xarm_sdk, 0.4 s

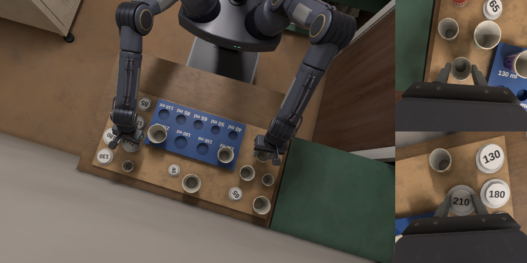R 726 -253 37, 34 -5 -94, -13 -99 0, 52. L 621 280 68, 34 4 -94, 12 -99 0, 50. Base. Camera 761 45 1119, -15 -4 -99, -29 96 0
right.set_servo_cartesian([725.8, -253.2, 37.0, 179.8, -19.9, -7.1])
right.set_gripper_position(405)
left.set_servo_cartesian([621.3, 280.1, 68.1, 180.0, -19.9, 6.9])
left.set_gripper_position(389)
base.move(0.0, 0.0, 0.0)

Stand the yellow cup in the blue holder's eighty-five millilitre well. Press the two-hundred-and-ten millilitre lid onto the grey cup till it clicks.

right.set_servo_cartesian([721.3, -247.0, 91.6, 179.8, -19.9, -5.7])
right.set_gripper_position(390)
left.set_servo_cartesian([602.5, 216.3, 102.1, 180.0, -19.8, 1.2])
left.set_gripper_position(363)
base.move(-0.2, -0.1, 0.0)
